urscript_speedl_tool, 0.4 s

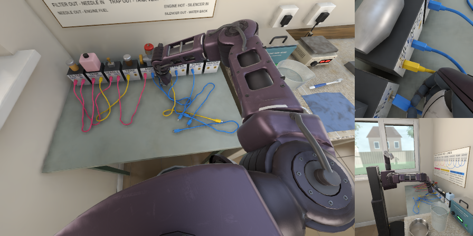R -97 496 497, -63 68 37, 75 66 5, 0, tips 14 30 90, 16 46 92, 5 38 53, -8 34 48, -18 34 43. Base. Head -19 62. Camera 526, 0 88 47, 100 0 0

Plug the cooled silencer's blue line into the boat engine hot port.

speedl(in_tool([0.021, -0.005, -0.003, 0.00, 0.00, 0.00]), a=5)
rq_move(255)
set_thumb([0.001, 0.005, -0.003])
set_index([0.001, -0.007, -0.003])
set_middle([0.000, 0.000, 0.000])
set_ring([0.001, 0.002, -0.002])
set_little([-0.001, 0.002, 0.000])
set_base([0.000, 0.000, 0.000])
set_head([0.00, 0.00])
